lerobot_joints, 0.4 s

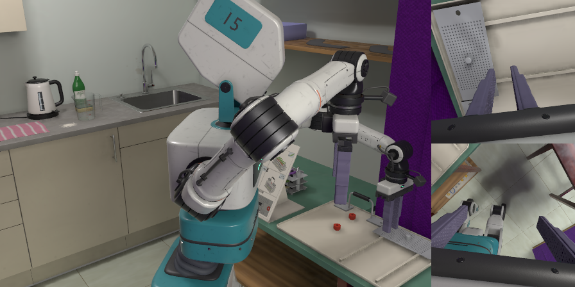R joints 144 36 -105 105 -44 98 -115, 342 -147 406, 0 0 -100, 0 -100 0, 128. L joints 88 43 -99 81 -90 80 -4, 537 270 79, 1 0 -100, -67 -74 -1, 28. Torso joints 377. Base. Camera 283 -1058 821, -22 92 -34, 97 22 -2
{"right_j1.pos": 144.4, "right_j2.pos": 36.5, "right_j3.pos": -105.5, "right_j4.pos": 104.7, "right_j5.pos": -44.1, "right_j6.pos": 97.7, "right_j7.pos": -114.7, "right_grip.pos": 100, "left_j1.pos": 88.4, "left_j2.pos": 42.5, "left_j3.pos": -99.1, "left_j4.pos": 80.8, "left_j5.pos": -89.9, "left_j6.pos": 79.6, "left_j7.pos": -3.5, "left_grip.pos": 22, "t1.pos": 376.6, "forward.pos": 0.0, "left.pos": 0.0, "turn_left.pos": 0.0}

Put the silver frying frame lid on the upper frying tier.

{"right_j1.pos": 144.3, "right_j2.pos": 36.4, "right_j3.pos": -105.5, "right_j4.pos": 104.6, "right_j5.pos": -44.1, "right_j6.pos": 97.7, "right_j7.pos": -114.7, "right_grip.pos": 100, "left_j1.pos": 88.1, "left_j2.pos": 41.1, "left_j3.pos": -98.7, "left_j4.pos": 75.8, "left_j5.pos": -89.3, "left_j6.pos": 79.8, "left_j7.pos": -7.2, "left_grip.pos": 22, "t1.pos": 376.6, "forward.pos": 0.0, "left.pos": 0.0, "turn_left.pos": 0.0}
